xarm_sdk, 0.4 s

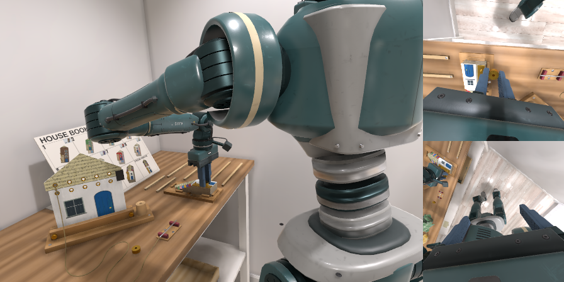R 251 -131 477, 0 0 -100, 0 -100 0, 110. L 398 167 80, 0 1 -100, -58 81 0, 21. Base. Camera -331 387 438, 91 -31 -27, -34 -94 -5
right.set_servo_cartesian([250.9, -130.8, 477.4, -179.9, 0.0, 0.0])
right.set_gripper_position(850)
left.set_servo_cartesian([397.7, 166.7, 79.6, 179.8, 0.3, -144.2])
left.set_gripper_position(162)
base.move(0.0, 0.0, 0.0)

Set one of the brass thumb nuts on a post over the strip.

left.set_servo_cartesian([419.1, 150.2, 79.0, 180.3, 0.1, -112.9])
left.set_gripper_position(86)
